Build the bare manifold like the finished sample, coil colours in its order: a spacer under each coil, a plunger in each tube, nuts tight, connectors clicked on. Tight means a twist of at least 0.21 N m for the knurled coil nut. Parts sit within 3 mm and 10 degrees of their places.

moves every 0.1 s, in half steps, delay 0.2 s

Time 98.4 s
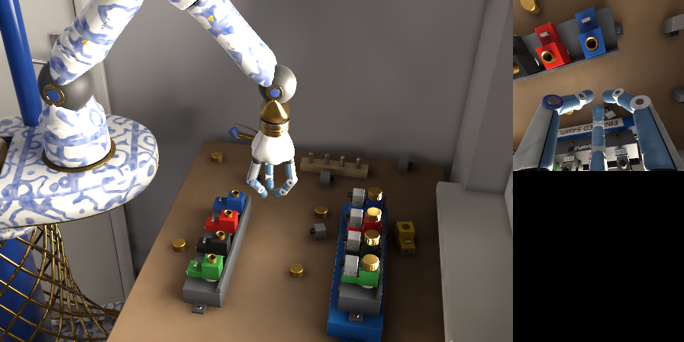C535 R508704525496600500584503554018t500482646i514508646m486508645e450585533

R562508604500514498500
R562508604500514498500
R561510600501512496500
R561512600501512496500
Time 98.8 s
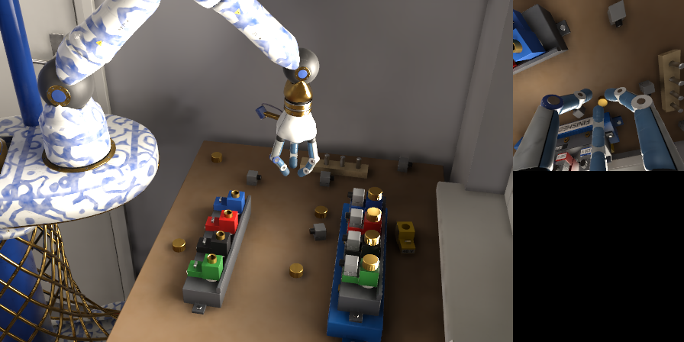C535 R521706547497600500589503545023t500481647i517510647m483510647e458591543

R561514600501512498500
R561518600501512498500
R556520591501510496500
R543518570501506496500
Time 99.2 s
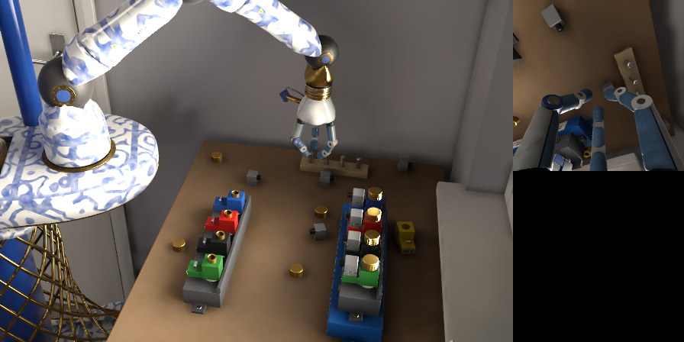C535 R535709569498600500593502536023t500481647i517510647m483510647e467600554

R529514548501504498500
R516508523
hold
hold
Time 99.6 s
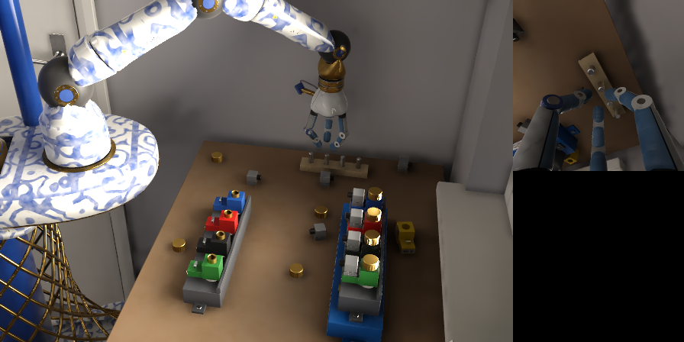C535 R543712583499600500595501532023t500481647i517510647m483510647e472611563

hold
R500522500
R502544500
R502548500
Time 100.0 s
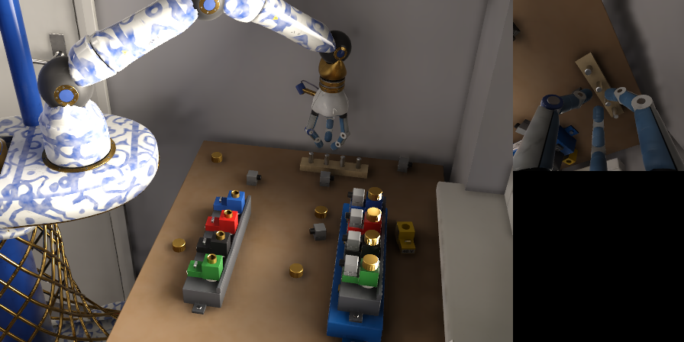C535 R543713583500600500595500532023t500481647i517510647m483510647e473612563

R500536500
R500520500
R500506500
hold
